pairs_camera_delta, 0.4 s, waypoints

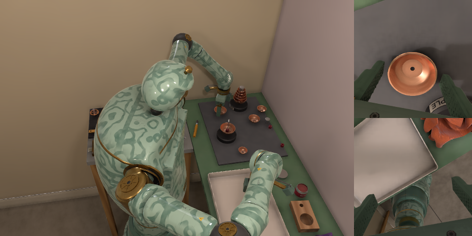R 252 283 1011, 0 72 69, -19 68 -71, 110. L 240 -50 1679, -1 72 69, 35 -64 68, 82. Base. Camera 1168, 0 -72 -69

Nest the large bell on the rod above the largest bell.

R: position x=+0 y=+0 z=+0 | L: position x=-1 y=+1 z=+0 rotation rx=+0.0 ry=+0.4 rz=+0.3 grip=-21 | base forward=+0 left=+0 turn_left=+0.0
